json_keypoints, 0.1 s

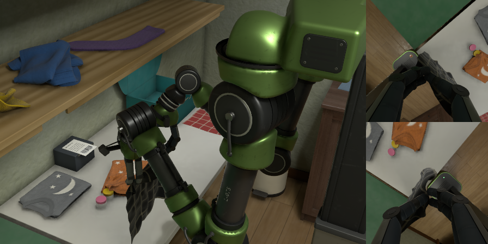R 438 -69 298, 0 0 -100, -70 -71 0, 0, tips 0 -7 142, 12 8 145, -12 9 145. L 434 105 297, 0 0 -100, 73 -68 0, 0, tips 0 4 141, 12 -2 143, -12 -7 145. Base. Camera -134 916 1040, 40 -77 -49, -88 -47 3
{"right": {"points": [437.1, -68.8, 417.7, 444.6, -62.2, 297.7, 430.5, -76.4, 297.7], "thumb": [0.0, -6.9, 141.8], "index": [11.5, 8.2, 144.8], "middle": [-11.5, 8.9, 144.9]}, "left": {"points": [433.7, 105.0, 416.6, 441.2, 97.8, 296.6, 426.6, 111.4, 296.5], "thumb": [0.0, 3.7, 141.2], "index": [11.5, -1.9, 143.2], "middle": [-11.5, -7.5, 144.8]}, "base": [0.0, 0.0, 0.000]}

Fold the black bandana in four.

{"right": {"points": [437.0, -72.5, 417.7, 444.5, -65.4, 297.7, 430.4, -79.6, 297.7], "thumb": [0.0, 7.6, 134.4], "index": [11.5, -4.3, 139.4], "middle": [-11.5, -4.9, 138.9]}, "left": {"points": [433.6, 101.3, 417.1, 441.1, 94.6, 297.1, 426.4, 108.3, 297.1], "thumb": [0.0, -9.2, 134.1], "index": [11.5, 6.6, 138.9], "middle": [-11.5, 6.5, 138.6]}, "base": [1.0, -26.2, 0.000]}
